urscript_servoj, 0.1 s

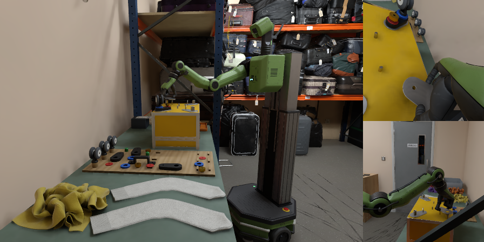R joints 65 -8 57 -95 -16, 708 -76 232, -13 -12 -98, 93 34 -16, 30, tips 16 16 108, 17 77 107, 6 45 63, -10 43 56. Torso joints 710. Base. Camera 1102 1310 391, -32 -93 -20, -95 32 0
servoj([1.1289, -0.1325, 1.0017, -1.6511, -0.2734])
rq_move(176)
set_thumb([0.016, 0.016, 0.108])
set_index([0.017, 0.077, 0.107])
set_middle([0.006, 0.045, 0.063])
set_ring([-0.010, 0.043, 0.056])
set_torso([0.710])
set_base([0.000, 0.000, 0.0000])

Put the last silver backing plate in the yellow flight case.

servoj([1.1142, -0.1321, 1.0003, -1.6354, -0.2755])
rq_move(217)
set_thumb([0.016, 0.021, 0.107])
set_index([0.017, 0.072, 0.107])
